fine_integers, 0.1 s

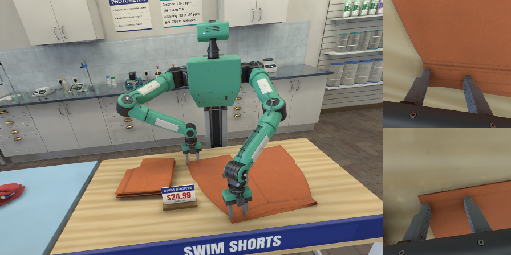R 384 -143 19, 1 -1 -100, -28 96 -1, 50. L 768 88 18, 14 4 -99, -28 96 0, 50. Base. Camera 1384 15 741, -89 -13 -44, -10 99 -8
38397,-14317,1885,-4405,31008,-107,5009,76832,8777,1838,-4200,29726,255,5010,0,0,0

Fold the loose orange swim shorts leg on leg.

38358,-14319,1608,-4401,31012,-104,5009,76925,8818,1512,-4188,29726,247,5009,-6,1,-5
